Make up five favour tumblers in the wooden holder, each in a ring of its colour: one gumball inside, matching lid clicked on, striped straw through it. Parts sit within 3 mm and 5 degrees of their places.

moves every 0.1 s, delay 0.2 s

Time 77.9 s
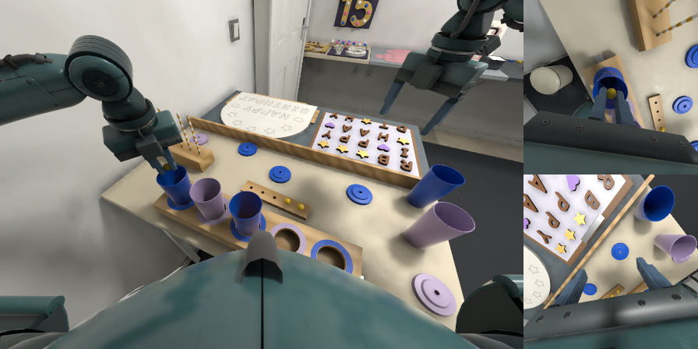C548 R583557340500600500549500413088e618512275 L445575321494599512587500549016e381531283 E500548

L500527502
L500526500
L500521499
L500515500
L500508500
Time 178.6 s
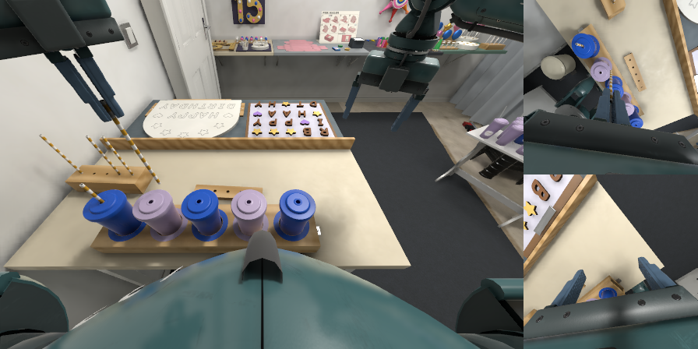C548 R563557340500600500586500449094e612513284 L449534307499600501571501570005e384505274 E500548

L537500484499500498500
L525501489
L511501495
hold
hold
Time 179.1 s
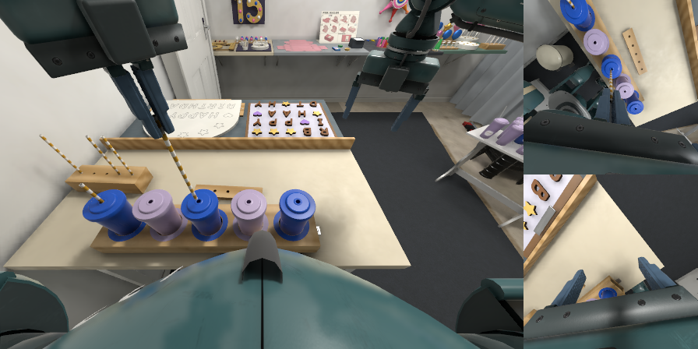C548 R563557340500600500586500449094e612512284 L468534298500600500571500570005e396495281 E500548

hold
hold
L498503505498500499500
L496506509496500498500
L495510509496500498500
L497513505
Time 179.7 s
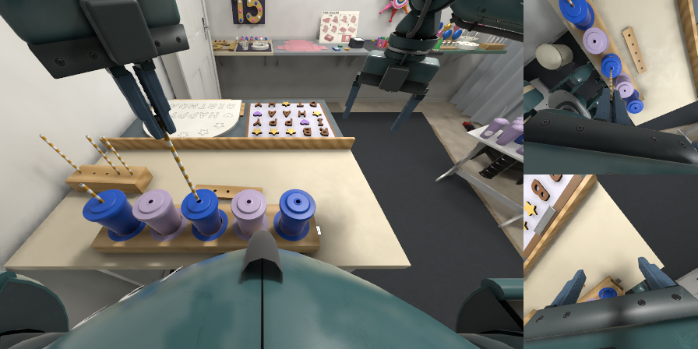C548 R563557340500600500586500449094e612513284 L468535299501600499571500570005e396496282 E500548

L499519501
L500525500500500500500
L501535500e495510504
L501543499e496513505
L501546498e496516507
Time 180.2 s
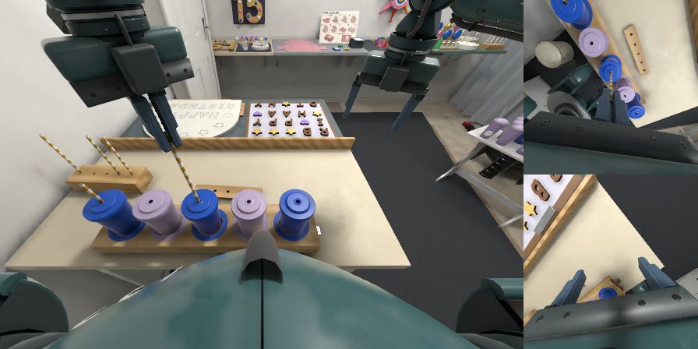C548 R563557340500600500586500449094e612512284 L466544302503600495571502570005e393501284 E500548

L501543498e497515507
L501533499
L500522499
L500510500
L500503500
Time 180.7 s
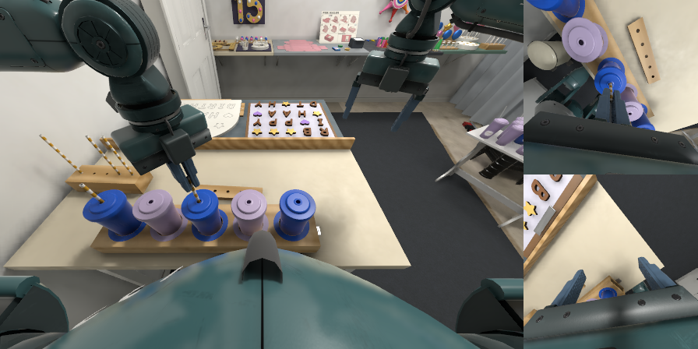C548 R563557340500600500586500449094e612513284 L467567301503600495571502570005e392509287 E500548

hold
hold
hold
L500500500500500500516
hold
hold
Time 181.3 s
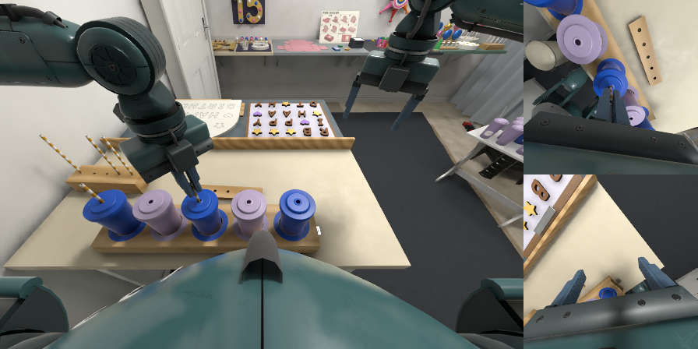C548 R563557340500600500586500449094e612513284 L467570301503600495571502570005e392510288 E500548

hold
hold
hold
L499491501
L498475502
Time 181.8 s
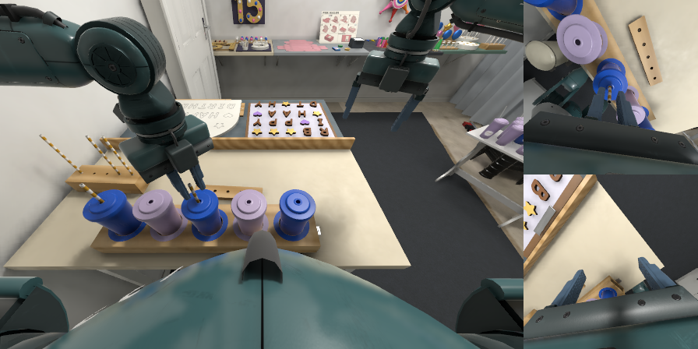C548 R563557340500600500586500449094e612513284 L467570301503600495571502570021e392510288 E500548

L489470508500497500500
L474477519501493501500
L462487527502491502500
L456495530502490502500
L454500530502490503500e483510483
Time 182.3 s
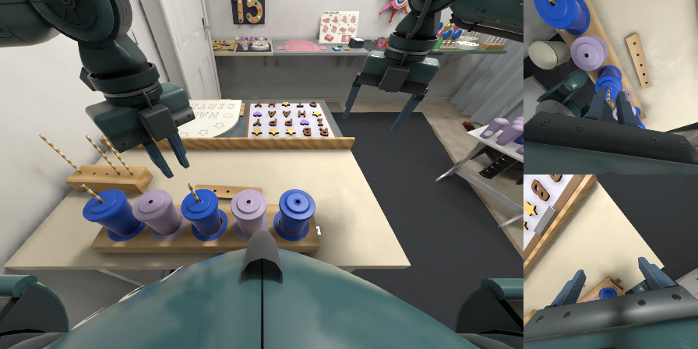C548 R563557340499600500586500449094e612513284 L459558307502600496566501575021e388509283 E500548

L453502529502490503500e485508483
L453501528502489503500
L451501526502489503500
L450501524502489503500
L450501523502489504500
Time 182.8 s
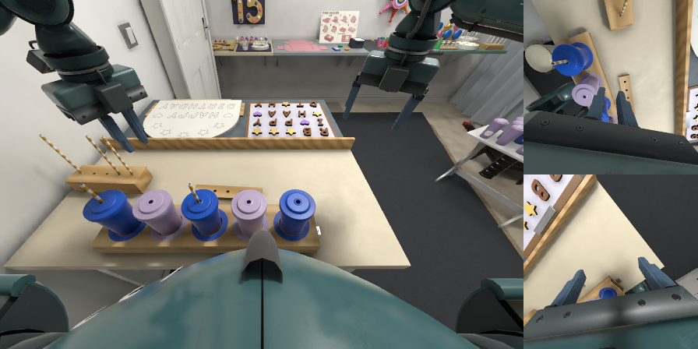C548 R563557340499600500586500449094e612513284 L434558323498600499550501587021e379514274 E500548

L450501521502489504500
L449501519502489504500e495504492
L448501517502490504500e496501492
L447500516502490503500
L447501514501489503500
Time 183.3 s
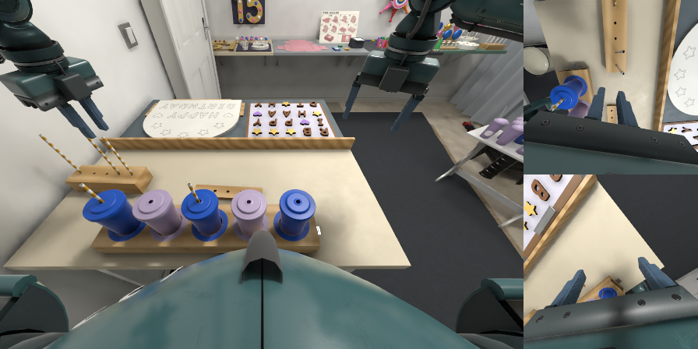C548 R563557340500600500586500449094e612513284 L405558334492600501531501595021e375519269 E500548

L446501512501489504500
L446501511501490504500
L446501510501490504500
L451501508501490503500e502499503
L460500506501492503500e503496505
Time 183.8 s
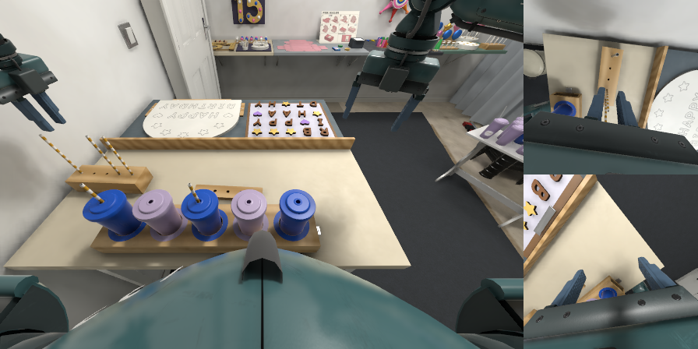C548 R563557340500600500586500449094e612513284 L376559341487599501511501599021e374521267 E500548

L474499504501495503500
L489499502
hold
hold
L501500501500500500500
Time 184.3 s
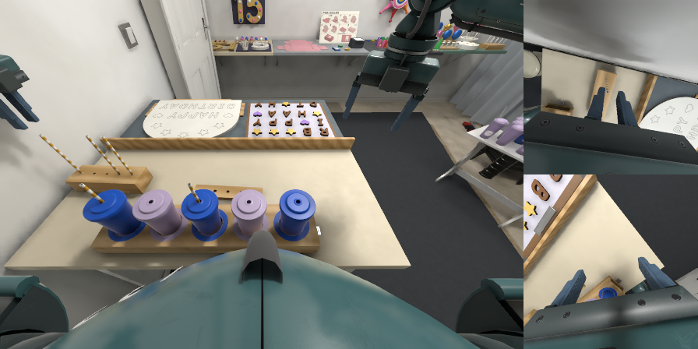C548 R563557340500600500586500449094e612513284 L360559343483599500501500600021e375520269 E500548

hold
hold
hold
L502515498500500500504
L503530496
L501531496
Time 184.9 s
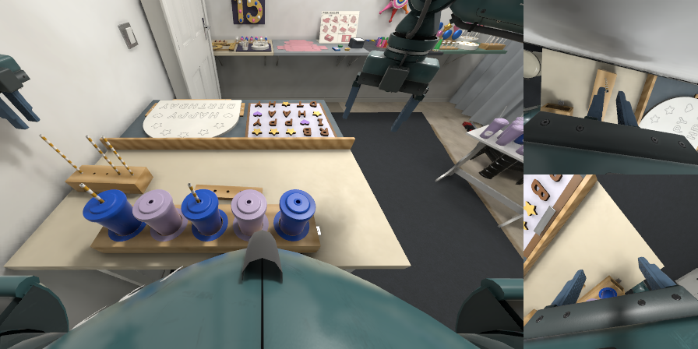C548 R563557340500600500586500449094e612513284 L361559343483599500501500600021e375520269 E500548

L500523499
L500513500
hold
hold
hold
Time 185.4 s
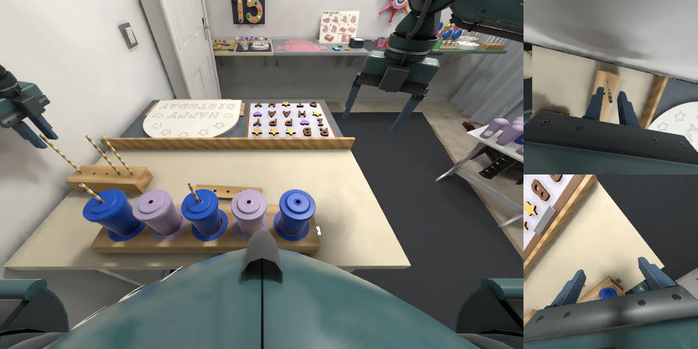C548 R563557340500600500586500449094e612513284 L361572342483599500501500600025e372525267 E500548

hold
L501500500500500500482
hold
L500500500
hold
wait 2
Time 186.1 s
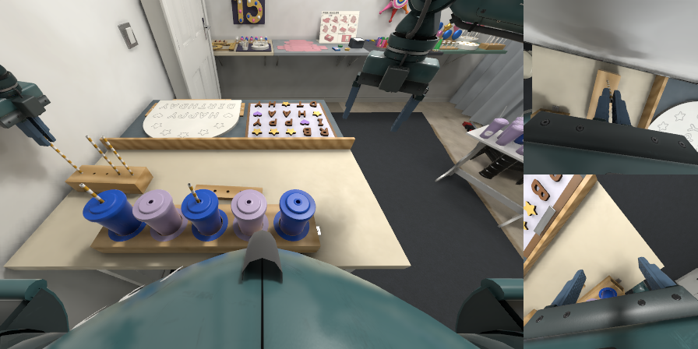C548 R563557340500600500586500449094e612513284 L361572342483599500501500600006e372525267 E500548

L500491501
L500475501
L506464499
L516462497e504485501
L529469493e502487498
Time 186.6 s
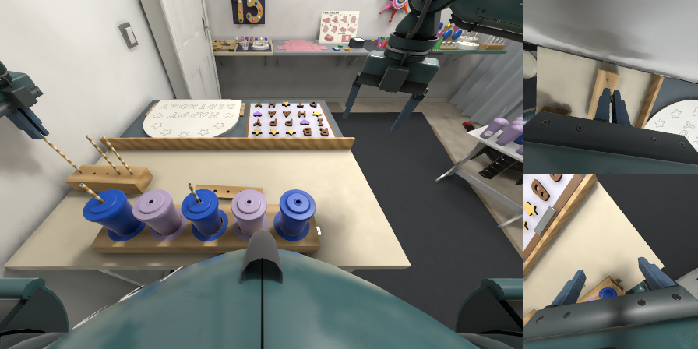C548 R563557340500600500586500449094e612513284 L362565342483599500501500600006e373524267 E500548

L542479489e500492495
L548486486
L550488484
L550489483
L550489482
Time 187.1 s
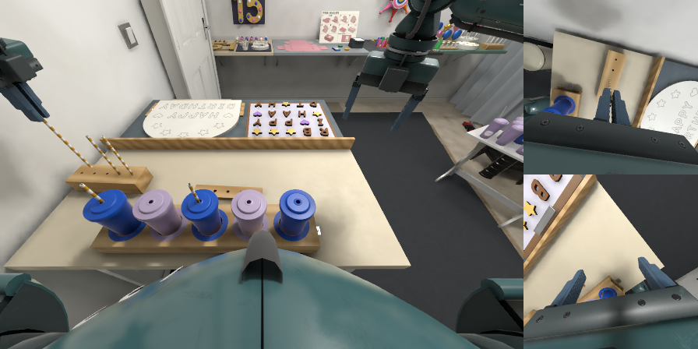C548 R563557340500600500586500449094e612513284 L382551336483598501501500600005e374519266 E500548

L550488481e505489503
L549488481499500499500e508482503
L549488480e510476501
L549488478e512474501
L548488476e513476503
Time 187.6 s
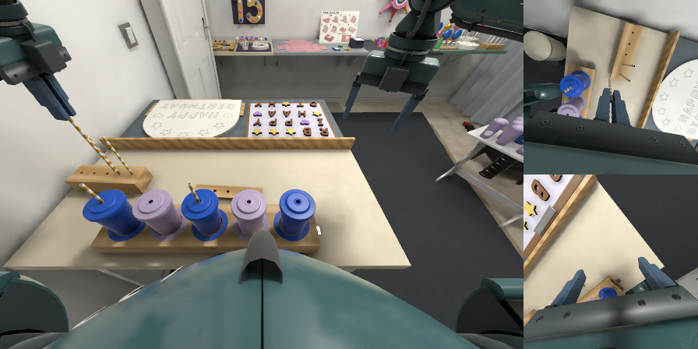C548 R563557340500600500586500449094e612512284 L409544326482598500501500600005e376513267 E500548

L547489474e515474501
L543489470e514475498
L537488464e510480495
L530489463
L524491469
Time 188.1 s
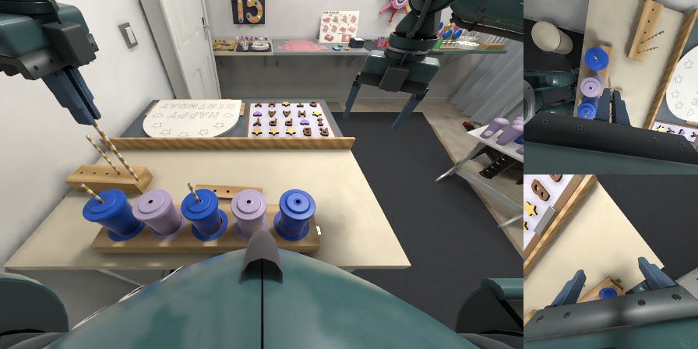C548 R563557340500600500586500449094e612513284 L433538311482598501501500600005e383499267 E500548

L517494479
L508498491
hold
hold
hold
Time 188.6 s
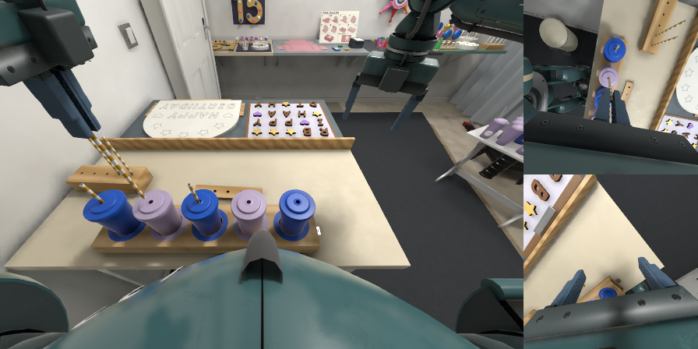C548 R563557340500600500586500449094e612513284 L442534299483598501501499600005e386494265 E500548

hold
L498502501499500498500
L496504502498500495500
L495505502498500494500
L496505502498500495500
L498509502499500497500
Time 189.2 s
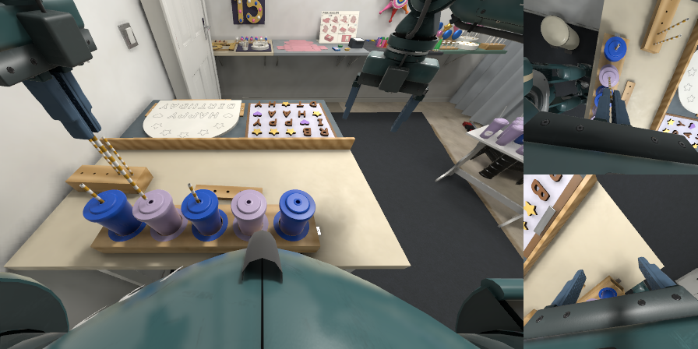C548 R563557340500600500586500449094e612513284 L442535300486599499501501600005e384496265 E500548

L499514501
L500520500
L501526499
L501536499
L501543499e495512503
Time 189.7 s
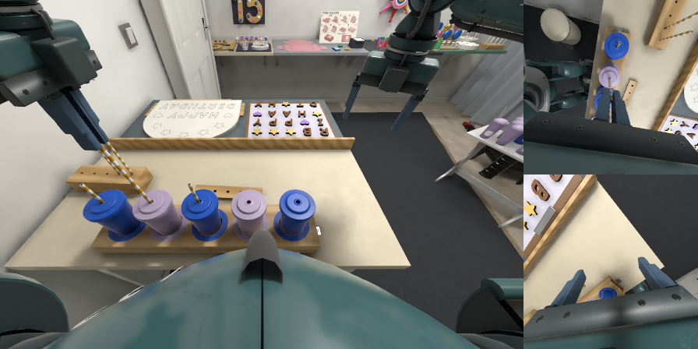C548 R563557340500600500586500449094e612513284 L440542301491600497501503600005e381500264 E500548

L501544499500500499500e496513504
L502540500e497512506
L501531500
L501521500
L501510500
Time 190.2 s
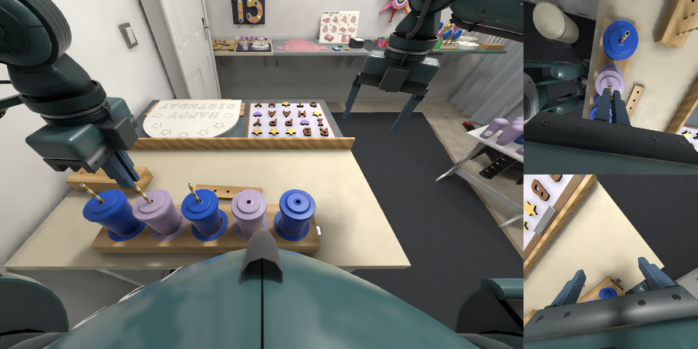C548 R563557340500600500586500449094e612513284 L441564300492600497501503600005e379507267 E500548

L500503500
hold
hold
hold
L500500500500500500516
hold
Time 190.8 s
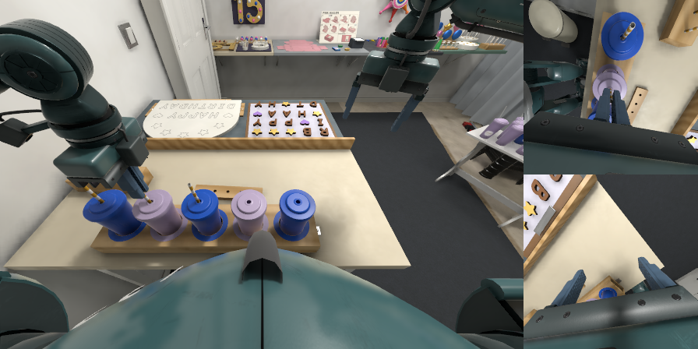C548 R563557340500600500586500449094e612513284 L441570300492600497501503600005e378509268 E500548

hold
hold
L499491500
L498475501500501500500
L490470508500505500500
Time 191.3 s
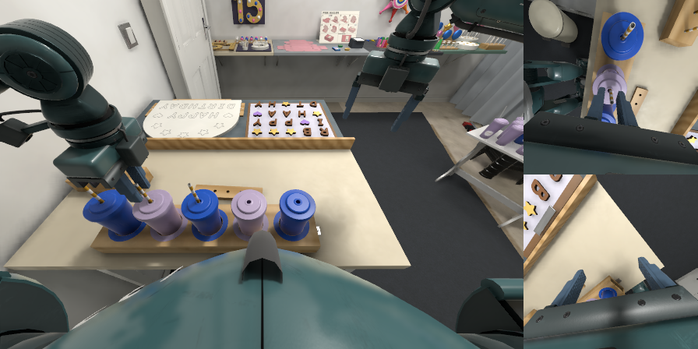C548 R563557340500600500586500449094e612513284 L441570300492600497501503600021e378509268 E500548

L476476520500511499500
L464487529500515498500
L459496533501517498500e490514489
L459500534501518499500
L459501534501519499500
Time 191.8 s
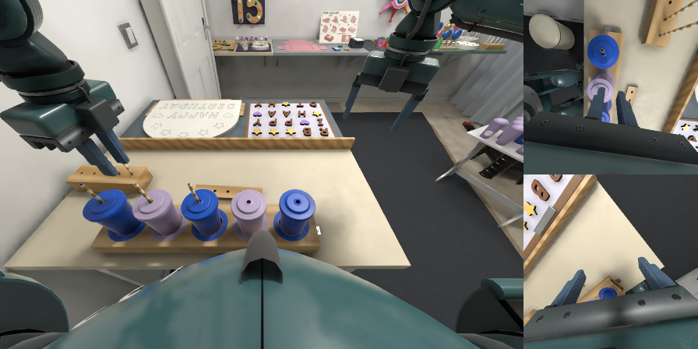C548 R563557340500600500586500449094e612513284 L432558308494600498516503599021e375511264 E500548

L458502535501519499500
L458502535501518499500
L458501534500518499500
L458501534500519499500
L462502531500517499500e506497512
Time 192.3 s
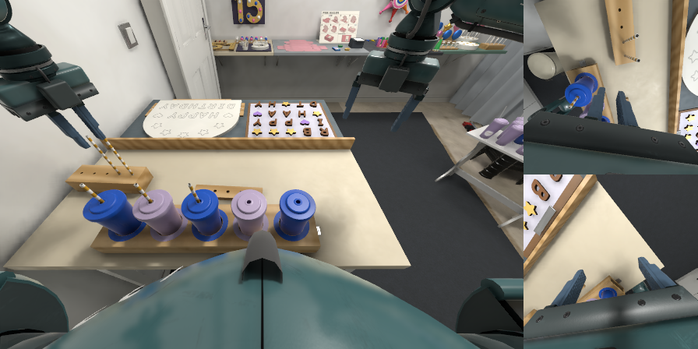C548 R563557340500600500586500449094e612513284 L409558326498600500549501587021e373517262 E500548

L469502526501514500500e507495512
L480501517501509500500
L492500508
hold
hold
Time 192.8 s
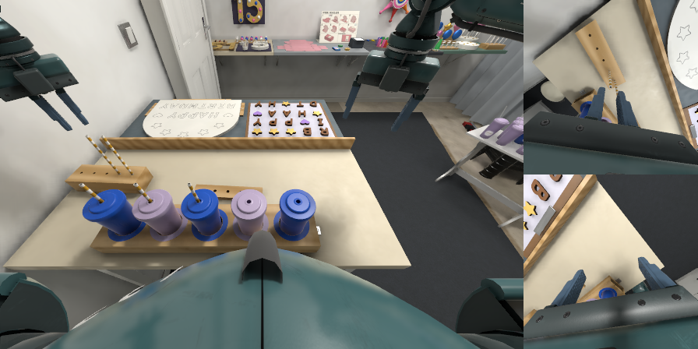C548 R563557340500600500586500449094e612512284 L391559341501600500571500571021e375516268 E500548

hold
hold
L501516498500500500496
L503530496500501501500
L502531498
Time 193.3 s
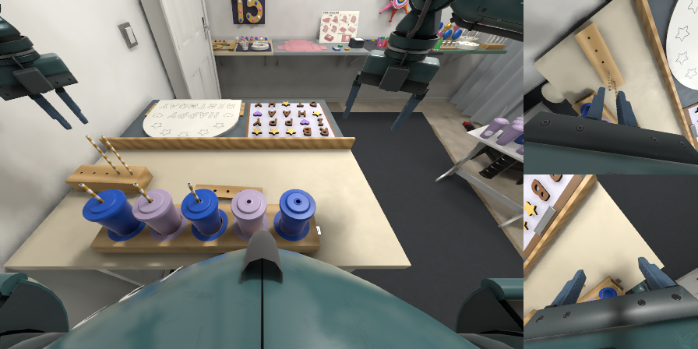C548 R563557340500600500586500449094e612512284 L391558341500600500571500570021e376516269 E500548

L501523500
L500512500
L500504499
hold
hold
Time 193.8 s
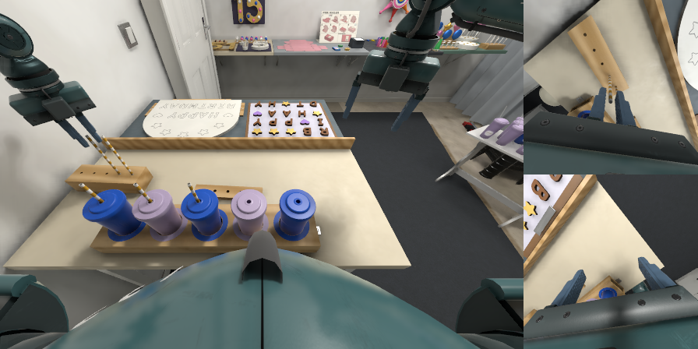C548 R563557340500600500586500449094e612512284 L392571340499600500572501570017e374521267 E500548

hold
L500499500500500500490
hold
hold
hold
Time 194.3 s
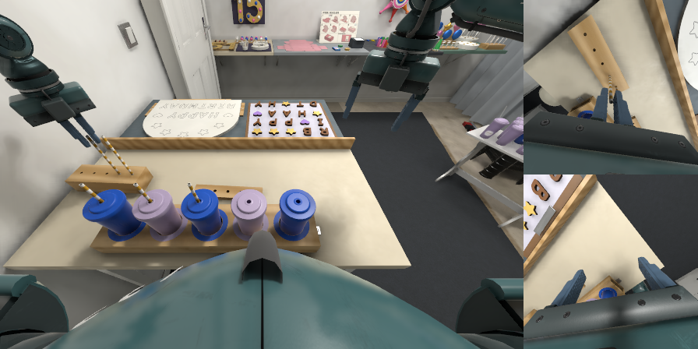C548 R563557340500600500586500449094e612512284 L392571340499600500572501570007e374521267 E500548

L500491501
L500474501
L506463497e503487498
L515462490e503484496
L526467481
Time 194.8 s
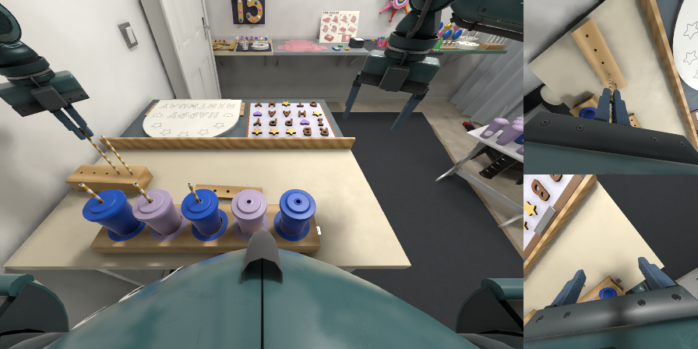C548 R563557340500600500586500449094e612512284 L392564340499600500572501570006e374519268 E500548

L535476472
L541483469
L545485472
L548485476
L549485478499500499500e510482506
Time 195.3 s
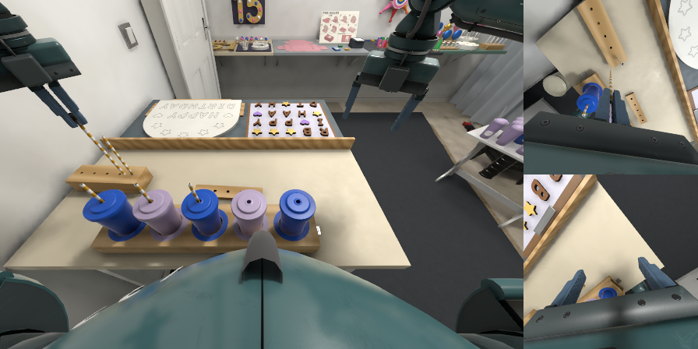C548 R563557340500600500586500449094e612513284 L409549328499600501572500570006e374514264 E500548

L550484480e513478508
L552484482e517477512
L552485484e521476514
L552485485e524475515
L552485485e527475515
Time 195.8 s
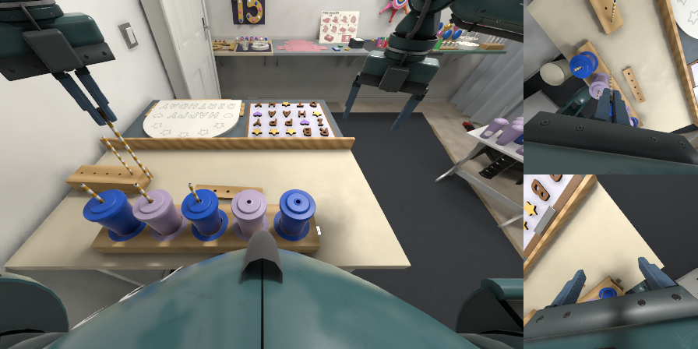C548 R563557340500600500586500449094e612512284 L437541316499600500572501570006e380504268 E500548

L553487485e530475515
L553491486e533476515
L554496487e535478515
L554499488e538480515
L554500488499500499500e541483514
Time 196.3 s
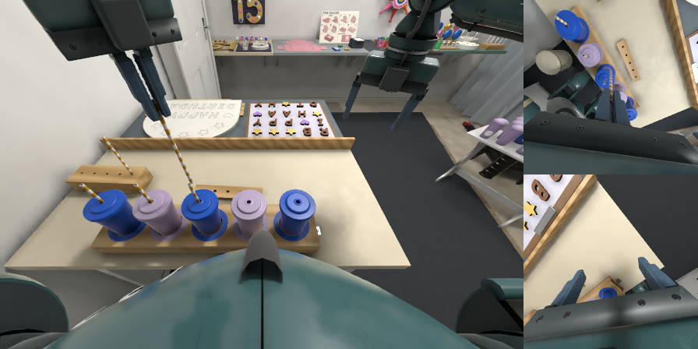C548 R563557340500600500586500449094e612513284 L466534308499600500571501570006e396490276 E500548

L555500488e544485512
L555500489e546487510
L555500489e547489509
L555500490e549491507
L550500492e545495504
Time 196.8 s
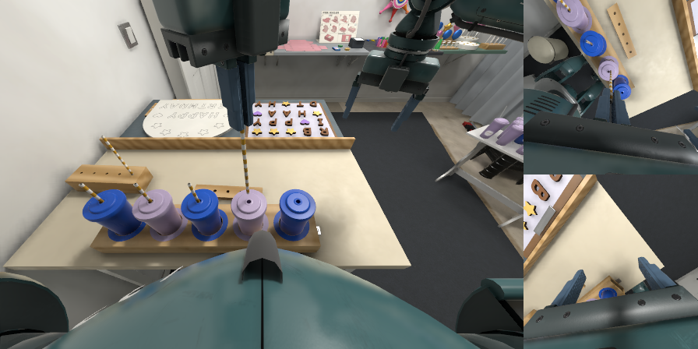C548 R563557340500600500586500449094e612512284 L496534302499600500571501570006e420480283 E500548

L541501493e537498502
L527501496e524499501
L511500498500500499500
hold
hold
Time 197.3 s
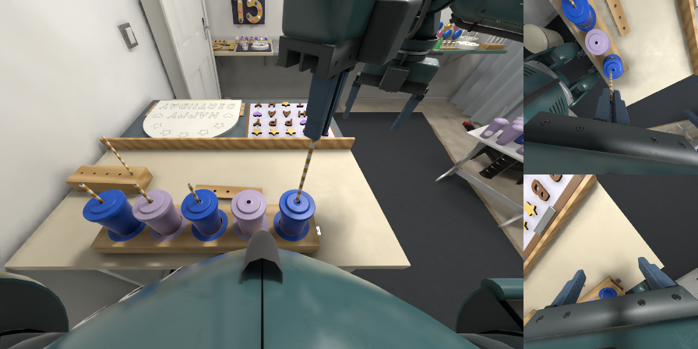C548 R563557340500600500586500449094e612513284 L518535298499600500571500570006e443478285 E500548

L500500501
hold
L500500500
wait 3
L500503506498500500500
L501507512496500500500
L501511511496500500500
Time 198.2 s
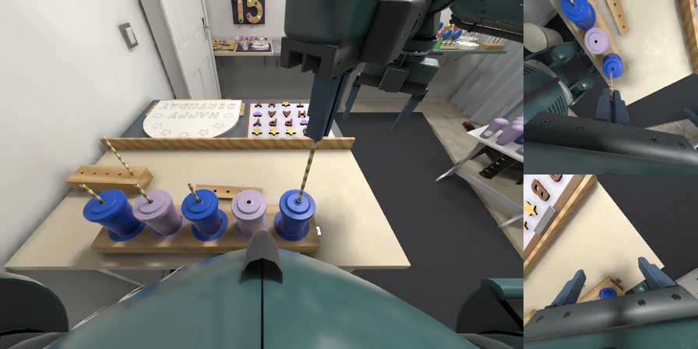C548 R563557340500600500586500449094e612513284 L518535298500600500571500570006e443478285 E500548

L501514507497500500500
L500518503
L500525500
L500535499e501507506
L500544498e503509508
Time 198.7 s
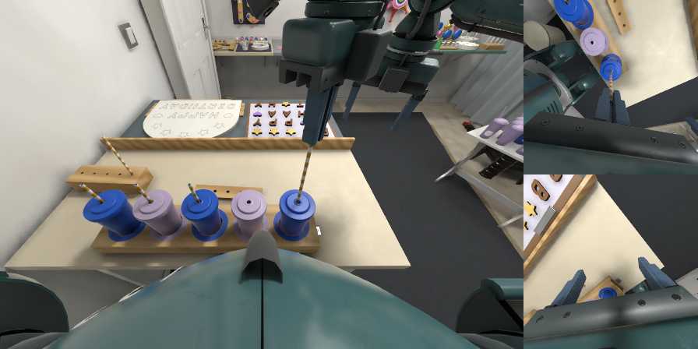C548 R563557340500600500586500449094e612513284 L518541302500600494571504570006e444483290 E500548

L500546498e504511510
R500500500 L500543498
L499534498
L500523499
L500511500
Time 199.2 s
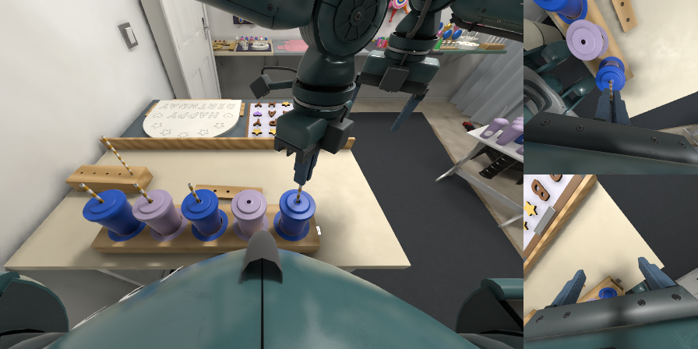C548 R563557340500600500586500449094e612513284 L518564301500600494571504570006e446488295 E500548

hold
hold
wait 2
L500500500500500500516
hold
hold
